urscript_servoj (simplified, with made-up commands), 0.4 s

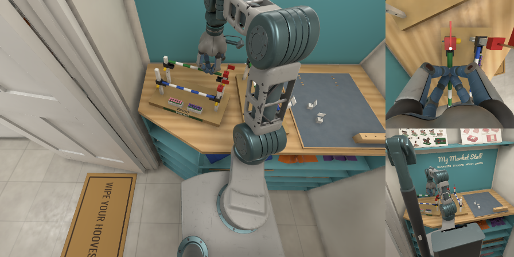R joints 14 -29 11 94 0 75 -95, 581 56 177, 0 0 -100, -35 94 0, 9, tips 0 -13 156, 14 0 157, 0 15 156, -13 0 156. Torso joints 578. Base. Camera 7 160 673, 50 -3 -87, -5 -100 0
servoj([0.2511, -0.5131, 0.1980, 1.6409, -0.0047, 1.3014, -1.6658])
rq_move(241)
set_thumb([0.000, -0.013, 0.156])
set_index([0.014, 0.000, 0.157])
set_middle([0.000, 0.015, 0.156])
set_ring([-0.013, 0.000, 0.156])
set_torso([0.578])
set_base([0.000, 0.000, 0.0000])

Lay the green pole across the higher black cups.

servoj([0.2240, -0.4526, 0.1807, 1.6860, -0.0590, 1.2678, -1.6558])
rq_move(255)
set_thumb([0.000, -0.007, 0.153])
set_index([0.004, 0.000, 0.152])
set_middle([0.000, 0.007, 0.152])
set_ring([-0.005, 0.000, 0.152])
set_base([0.000, 0.000, 0.0001])
